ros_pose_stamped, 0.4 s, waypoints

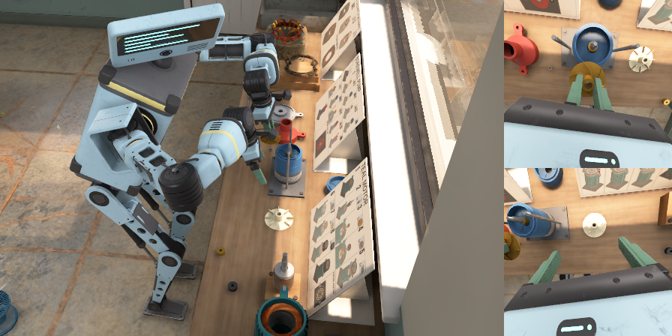R 445 -182 225, 33 7 -94, 18 -98 -2, 107. L 452 25 201, 24 -3 -97, -12 -99 0, 20. Base. Camera 581 -1389 1360, -10 72 -68, 99 13 0
right_pose: {position: {x: 0.4447, y: -0.1824, z: 0.2253}, orientation: {x: -0.982, y: -0.087, z: -0.168, w: 0.023}}
right_gripper: {position: 0.1069}
left_pose: {position: {x: 0.4515, y: 0.0255, z: 0.2006}, orientation: {x: 0.991, y: -0.058, z: 0.120, w: 0.008}}
left_gripper: {position: 0.0201}
base: {forward: 0.0000, left: 0.0000, turn_left: 0.000}

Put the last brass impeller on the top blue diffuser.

right_pose: {position: {x: 0.4447, y: -0.1824, z: 0.2251}, orientation: {x: -0.982, y: -0.087, z: -0.168, w: 0.023}}
left_pose: {position: {x: 0.5148, y: 0.0170, z: 0.2085}, orientation: {x: 0.993, y: 0.001, z: 0.121, w: 0.002}}
left_gripper: {position: 0.0000}
base: {forward: 0.0000, left: -0.0001, turn_left: 0.000}
